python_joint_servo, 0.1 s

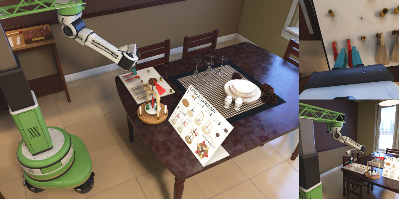R joints 50 61 -112 103 -142 71 71, 754 69 83, 33 -1 -94, -5 -100 0, 21. Torso joints 551. Base. Camera 30 -1498 1264, 37 67 -65, 88 -48 0
arm.servo_j([0.865, 1.073, -1.948, 1.804, -2.479, 1.237, 1.239])
arm.gripper.move(0.021)
torso.move(0.551)
base.move(0.000, 0.000, 0.000)

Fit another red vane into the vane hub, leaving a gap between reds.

arm.servo_j([0.864, 1.069, -1.951, 1.788, -2.480, 1.224, 1.232])
